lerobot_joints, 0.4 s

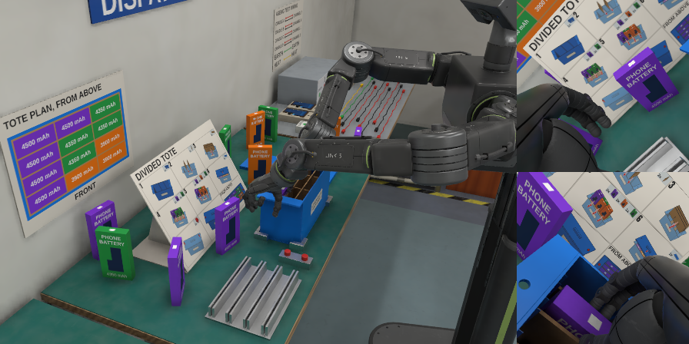R joints 97 3 -120 84 62 -67 109, 562 33 153, -3 1 -100, 97 -26 -3, 22, tips 13 20 105, 20 54 105, 5 54 105, -8 36 47, -18 33 44. L joints 105 56 -120 98 78 -38 30, 584 262 218, -1 0 -100, -95 32 1, 45, tips 13 -11 104, 20 -68 105, 5 -68 105, -9 -34 56, -18 -32 49. Torso joints 788. Base. Camera 462 1233 839, 12 -87 -47, -99 -15 2
{"right_j1.pos": 96.7, "right_j2.pos": 3.1, "right_j3.pos": -120.5, "right_j4.pos": 84.0, "right_j5.pos": 61.9, "right_j6.pos": -67.2, "right_j7.pos": 108.8, "right_grip.pos": 27, "right_thumb_x.pos": 12.6, "right_thumb_y.pos": 19.8, "right_thumb_z.pos": 104.7, "right_index_x.pos": 20.0, "right_index_y.pos": 54.0, "right_index_z.pos": 105.3, "right_middle_x.pos": 5.1, "right_middle_y.pos": 53.9, "right_middle_z.pos": 105.3, "right_ring_x.pos": -8.1, "right_ring_y.pos": 35.6, "right_ring_z.pos": 47.3, "right_little_x.pos": -17.7, "right_little_y.pos": 33.0, "right_little_z.pos": 44.5, "left_j1.pos": 105.5, "left_j2.pos": 56.3, "left_j3.pos": -120.4, "left_j4.pos": 97.7, "left_j5.pos": 77.8, "left_j6.pos": -38.1, "left_j7.pos": 30.5, "left_grip.pos": 55, "left_thumb_x.pos": 12.9, "left_thumb_y.pos": -10.9, "left_thumb_z.pos": 104.3, "left_index_x.pos": 20.2, "left_index_y.pos": -68.1, "left_index_z.pos": 104.7, "left_middle_x.pos": 5.2, "left_middle_y.pos": -68.0, "left_middle_z.pos": 104.9, "left_ring_x.pos": -8.6, "left_ring_y.pos": -34.0, "left_ring_z.pos": 55.8, "left_little_x.pos": -17.6, "left_little_y.pos": -32.3, "left_little_z.pos": 49.4, "t1.pos": 788.5, "forward.pos": 0.0, "left.pos": 0.0, "turn_left.pos": 0.0}

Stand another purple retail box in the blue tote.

{"right_j1.pos": 99.6, "right_j2.pos": 4.1, "right_j3.pos": -118.7, "right_j4.pos": 86.0, "right_j5.pos": 64.3, "right_j6.pos": -68.9, "right_j7.pos": 107.4, "right_grip.pos": 45, "right_thumb_x.pos": 12.6, "right_thumb_y.pos": 13.7, "right_thumb_z.pos": 104.7, "right_index_x.pos": 20.0, "right_index_y.pos": 63.2, "right_index_z.pos": 105.3, "right_middle_x.pos": 5.1, "right_middle_y.pos": 63.2, "right_middle_z.pos": 105.3, "right_ring_x.pos": -8.1, "right_ring_y.pos": 34.4, "right_ring_z.pos": 52.5, "right_little_x.pos": -17.9, "right_little_y.pos": 32.9, "right_little_z.pos": 47.9, "left_j1.pos": 98.4, "left_j2.pos": 38.4, "left_j3.pos": -117.0, "left_j4.pos": 77.8, "left_j5.pos": 88.4, "left_j6.pos": -34.7, "left_j7.pos": 20.9, "left_grip.pos": 58, "left_thumb_x.pos": 13.0, "left_thumb_y.pos": -9.5, "left_thumb_z.pos": 104.2, "left_index_x.pos": 20.2, "left_index_y.pos": -69.2, "left_index_z.pos": 104.6, "left_middle_x.pos": 5.2, "left_middle_y.pos": -68.9, "left_middle_z.pos": 104.9, "left_ring_x.pos": -8.6, "left_ring_y.pos": -34.0, "left_ring_z.pos": 55.8, "left_little_x.pos": -18.0, "left_little_y.pos": -32.4, "left_little_z.pos": 48.7, "t1.pos": 789.1, "forward.pos": 0.0, "left.pos": -0.1, "turn_left.pos": 0.0}
